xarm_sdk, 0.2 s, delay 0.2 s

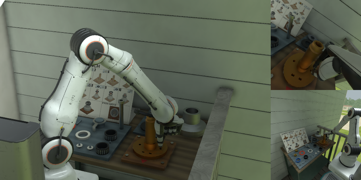R 528 -261 73, 6 9 -99, 100 -2 5, 0, tips 22 53 177, 23 79 178, 9 63 89, -14 60 80, -31 59 72. Base. Camera -803 -580 952, 86 29 -42, 32 -95 1
arm.set_servo_cartesian([528.2, -261.1, 72.9, 176.9, -5.1, 88.9])
arm.set_gripper_position(0)
arm.move_thumb(21.5, 52.9, 176.6)
arm.move_index(22.9, 78.7, 178.2)
arm.move_middle(9.0, 63.5, 89.2)
arm.move_ring(-14.1, 60.2, 79.7)
arm.move_little(-31.2, 59.4, 72.5)
base.move(0.0, 0.0, 0.0)

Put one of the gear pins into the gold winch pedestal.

arm.set_servo_cartesian([529.3, -258.3, 69.6, 177.4, -4.6, 88.8])
arm.move_thumb(22.6, 63.3, 173.6)
arm.move_index(24.7, 68.5, 174.8)
arm.move_middle(8.9, 62.7, 89.6)
arm.move_ring(-14.2, 60.5, 79.3)
arm.move_little(-30.7, 59.4, 72.6)
